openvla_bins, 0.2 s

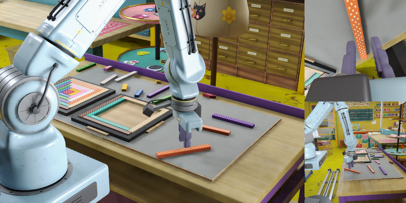R 81 95 1207, 1 91 41, 29 39 -87, 24. Base. Camera 1352, -1 -91 -41

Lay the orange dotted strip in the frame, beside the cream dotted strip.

128 133 132 128 128 128 86 128 128 128
